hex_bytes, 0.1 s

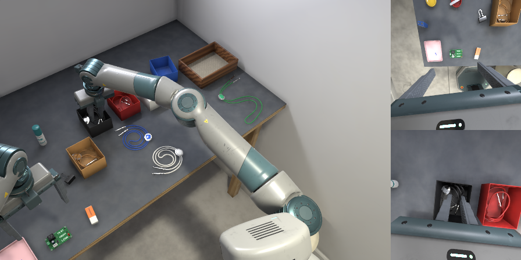R -318 1021 839, -15 98 11, 80 5 60, 26. L -346 856 361, 0 100 0, 66 0 75, 128. Camera 1056, 5 79 61, 100 -6 0

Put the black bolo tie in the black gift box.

800801800800800800C37800800800800800800000
